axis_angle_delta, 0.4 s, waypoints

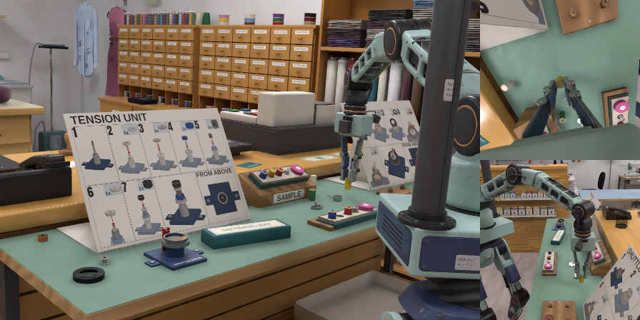R 687 92 69, 0 0 -100, -74 -67 0, 18. Base. Camera -927 457 410, 98 -2 -19, -1 -100 5

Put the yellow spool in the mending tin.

position: -8.9 2.4 2.7; rotation: -0.52 0.84 0.16 0.1; gripper: 0.9
